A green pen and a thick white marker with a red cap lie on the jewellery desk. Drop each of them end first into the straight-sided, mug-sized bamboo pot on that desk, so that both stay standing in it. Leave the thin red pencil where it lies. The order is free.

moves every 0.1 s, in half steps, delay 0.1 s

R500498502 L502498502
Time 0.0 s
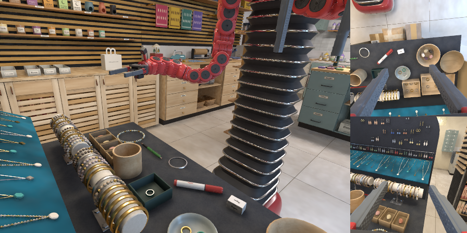C520 R441534456445507417416501555080e526543515 L557504342500600500564500424080e593441375

L496504500504502504500
L486514498508508508492
R502498502 L470530495516514516500
L456546495521518523494
L444562496527522529500
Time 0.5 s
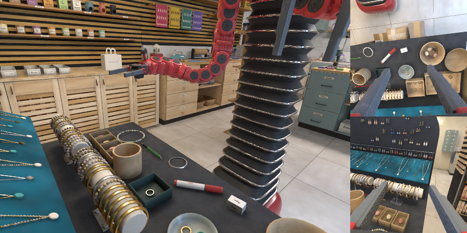C520 R441534456445507416416501555080e526543515 L555506341495600505561507421067e593442373

L436576502529522531495
Re498500498 L432592510527524533500e467560455
L427606518525524535494e467574465
L429614528519524535500e469578475
L433620534513522534494e476588487
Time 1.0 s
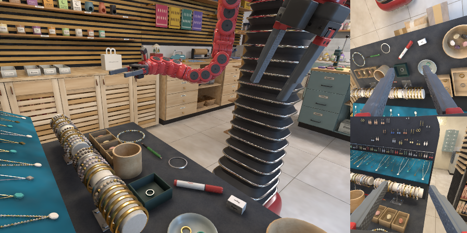C520 R441534456445507416416501555080e526543515 L543523342478594526545533417055e588452364

L439622538503520532500
L447628545495518532500
L453626547483516532500
L459624551475516533500
L467618553467514533500
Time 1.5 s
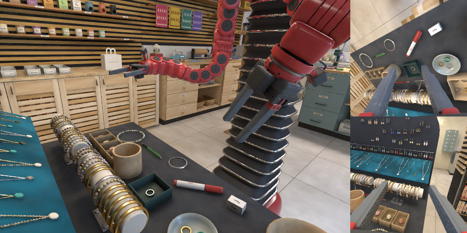C520 R441534456445507416416501555080e526543515 L532547349464588531526541413049e587470364

L473606549461512533500
L479584543461510529500
Re498498498 L485562536467508523500e529530551
L481542535475510519500e503492532
L491534524478506515500e478462517
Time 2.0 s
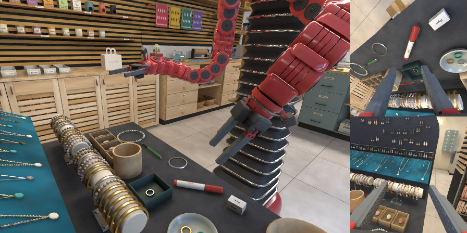C520 R441534456445507416416501555080e526543515 L527565357450585517512526404049e594484375

L498532514480502511500e460454511
R500498502 L508540504476500511500e456466515
L508552502470502513500e457494519
L506564504466504515500e473526521
R500498502 L504570506468506515500e498556514
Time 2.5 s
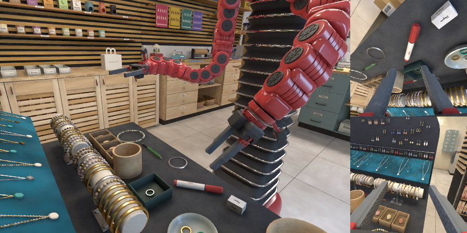C520 R441534456446507416416501555080e526543515 L526573361441580508506514401049e590479378

L502564508474508511500
L502544508484506508500
R502498502
R502498502
L500500504
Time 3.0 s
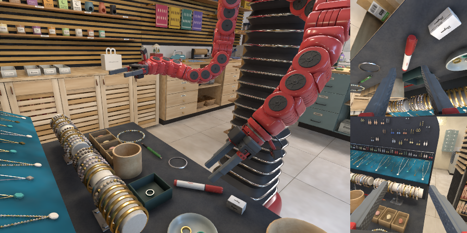C520 R441534456445507417416501555080e526543515 L526583362436577499502501400049e591488379

hold
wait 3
L500496504
L500494504
hold
L502496502
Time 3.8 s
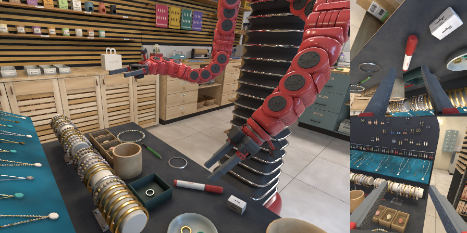C520 R441534456445507416416501555080e526543515 L526583362436577499501500400049e591489380

hold
hold
L492514500
L482532499
L474552499500502500500
L474560499498502500500
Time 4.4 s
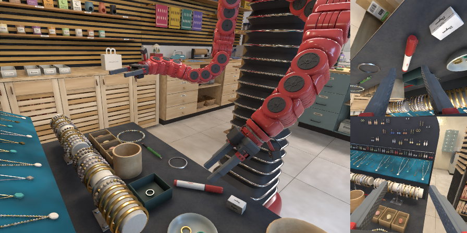C520 R441534456445507416416501555080e526543515 L525585362436576499501500400049e591490379

L482556499
L490544502
L498526502
hold
hold
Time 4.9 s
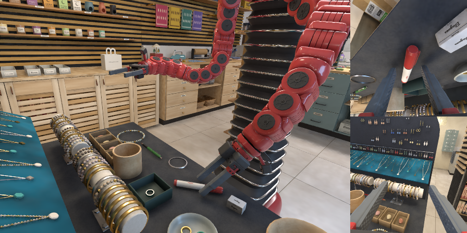C520 R441534456446507416416501555080e526543515 L521594361436576500500500400049e588500377

L500500502500500500460
L500498502500500500460
L500498502500500500460
L500498502500500500460
L502498502500500500468
